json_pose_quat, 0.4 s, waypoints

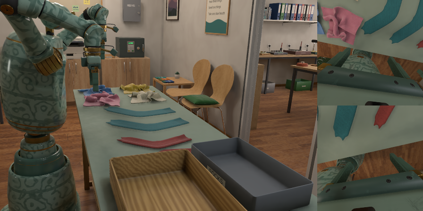R 269 -392 225, 0 0 -100, 0 -100 0, 110. L 345 -45 305, 0 0 -100, 0 -100 0, 110. Base. Camera 151 -1548 469, 31 91 -28, 95 -32 2
{"right": {"position": [0.269, -0.392, 0.225], "rotation": [0.000, 1.000, 0.000, 0.001], "gripper": 0.110}, "left": {"position": [0.345, -0.045, 0.305], "rotation": [0.000, -1.000, 0.000, 0.000], "gripper": 0.110}, "base": [0.000, 0.000, 0.000]}

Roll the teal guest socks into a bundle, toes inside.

{"right": {"rotation": [0.001, 1.000, 0.000, 0.000]}, "left": {"position": [0.345, -0.046, 0.305]}, "base": [0.000, -0.048, 0.000]}
